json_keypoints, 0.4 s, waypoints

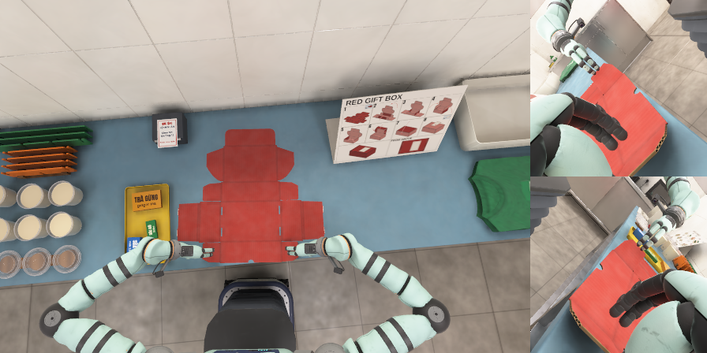R 403 -174 854, 0 22 -98, 0 98 22, 42, tips 13 12 105, 18 67 106, 3 67 105. L 401 166 854, 0 -21 -98, 0 98 -21, 43, tips 12 -12 105, 18 -67 106, 3 -67 105. Base. Camera 429 -63 1990, 21 0 -98, -2 -100 0
{"right": {"points": [402.8, -199.5, 971.5, 402.9, -203.8, 847.6, 402.9, -143.3, 861.0], "thumb": [12.8, 12.5, 104.6], "index": [17.7, 66.8, 105.5], "middle": [3.4, 67.2, 105.3]}, "left": {"points": [401.5, 191.4, 971.5, 401.4, 196.2, 847.6, 401.4, 135.0, 861.0], "thumb": [12.4, -12.1, 104.8], "index": [17.8, -67.3, 105.5], "middle": [3.4, -67.4, 105.3]}, "base": [0.0, 0.0, 0.000]}

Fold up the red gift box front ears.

{"right": {"points": [401.7, -155.6, 976.8, 402.6, -165.8, 853.1, 402.4, -103.8, 864.1], "thumb": [12.9, 11.6, 104.6], "index": [17.7, 66.4, 105.5], "middle": [3.5, 67.5, 105.2]}, "left": {"points": [400.8, 148.2, 977.0, 401.7, 159.0, 853.3, 401.6, 96.1, 864.3], "thumb": [12.3, -11.4, 105.0], "index": [17.8, -67.7, 105.5], "middle": [3.5, -67.6, 105.2]}}
